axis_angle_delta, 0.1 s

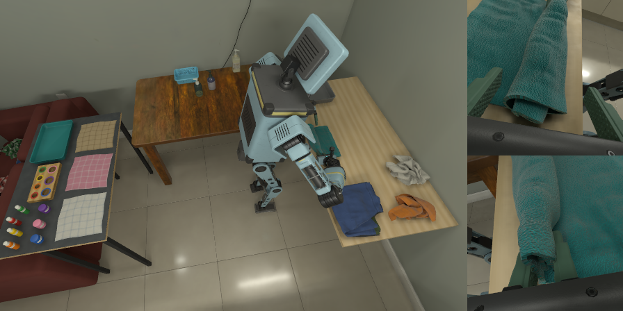R 319 -95 823, 0 84 -55, 100 0 1, 16. L 314 131 858, 0 -85 -53, -100 -4 5, 96. Base. Camera -337 -923 2207, 5 55 -83, 99 -15 -4

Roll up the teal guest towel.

right position: 0.0 0.0 -0.1; rotation: -0.58 -0.64 0.50 0.4; gripper: 0.8
left position: 0.0 -1.1 -0.5; rotation: 0.05 -0.86 -0.51 2.9
base: 0.0 0.0 0.0
